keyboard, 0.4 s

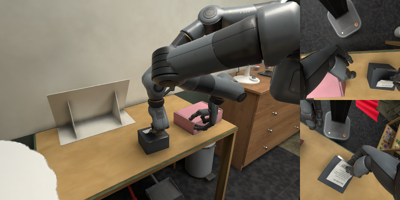R 18 457 699, -24 82 52, 34 57 -74, 0, tips 16 39 123, 24 50 125, 6 52 123, -13 40 58. L 188 450 728, -76 55 34, -51 -83 22, 28, tips 17 -24 124, 26 -69 125, 6 -69 124, -13 -40 67. Base. Camera 592, -1 41 91, 100 3 0

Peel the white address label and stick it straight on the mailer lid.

R> a6 r31 w12 i5 j2 ring 0 1 -1
